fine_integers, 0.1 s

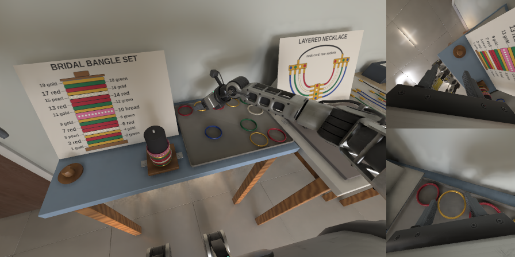R 626 -157 30, 56 43 -71, 61 -79 0, 67. L 357 354 227, 0 0 -100, 70 -71 0, 60. Base. Head -11 48. Camera 117 -16 452, 65 -13 -75, -20 -98 0
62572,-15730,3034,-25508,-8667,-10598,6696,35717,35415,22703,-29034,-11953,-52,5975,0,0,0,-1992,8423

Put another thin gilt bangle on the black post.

61528,-14923,6234,-25324,-8976,-10522,6222,35724,35427,22698,-29036,-11954,-55,5975,-1,2,3,-1998,8421
